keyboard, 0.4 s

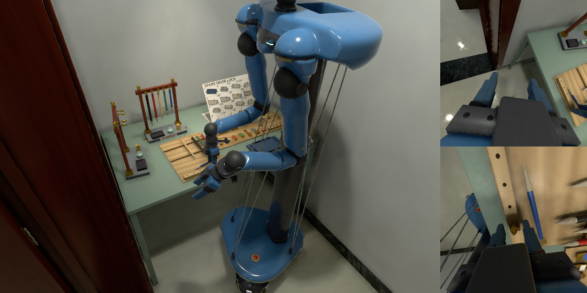R -53 996 1141, 0 100 -1, -49 0 87, 36. L -100 788 737, -66 75 9, 0 -11 99, 62. Base. Camera 1851, -1 61 79, 100 1 0

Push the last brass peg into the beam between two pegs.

R> x36 L> x1
